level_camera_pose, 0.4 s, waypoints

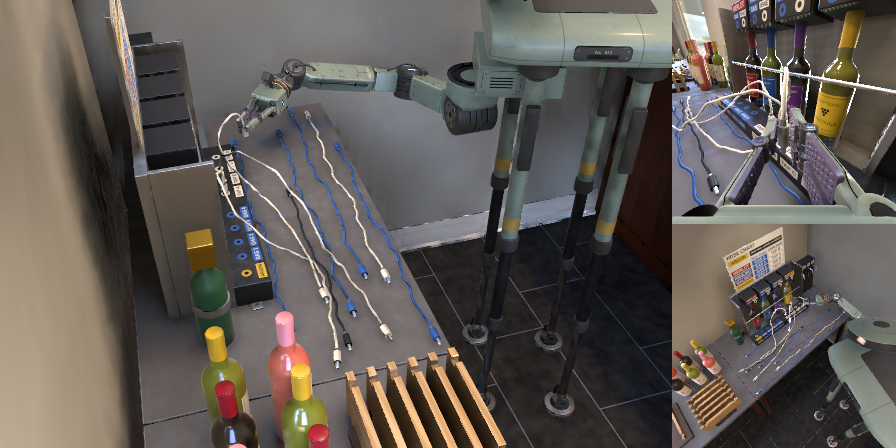R -267 977 1665, -47 15 -87, -88 -2 47, 14. Base. Camera 1924, -2 62 78, 100 3 0
R433744666453515413412498547014 B500500500

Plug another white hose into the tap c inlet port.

R428752652435504424424498565000
